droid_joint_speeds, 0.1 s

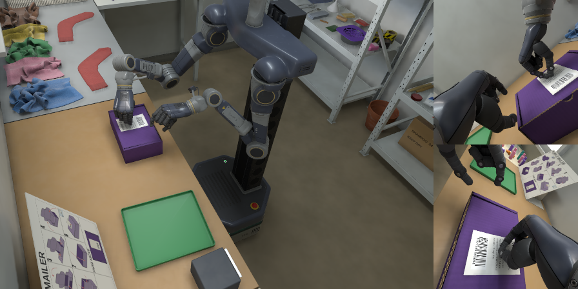R joints 11 46 -27 83 51 -94 -37, 528 -37 92, 2 4 -100, 36 93 5, 0, tips 17 40 122, 17 50 122, 7 44 68, -10 40 60, -21 39 55. L joints -30 -1 -7 131 -37 -65 24, 445 73 140, 60 3 -80, -80 11 -59, 28, tips 15 -17 124, 15 -77 125, 7 -44 74, -10 -40 66, -21 -39 60. Torso joints 531. Base. Camera 771 1018 1087, -37 -59 -72, -89 45 10

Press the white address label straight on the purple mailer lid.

[0.03, -0.15, -0.01, 0.43, -0.06, -0.14, 0.25, 0.99, -0.012, -0.115, 0.050, -0.026, 0.133, 0.052, 0.000, 0.000, 0.082, 0.001, -0.001, 0.053, -0.003, -0.002, 0.048, 0.71, 0.40, 0.70, 0.22, 2.23, -0.68, -1.66, 0.71, 0.000, 0.000, 0.000, 0.000, 0.000, 0.000, 0.000, 0.000, 0.000, 0.000, 0.000, 0.000, 0.000, 0.000, 0.000, 0.001, 0.000, 0.000, 0.00]
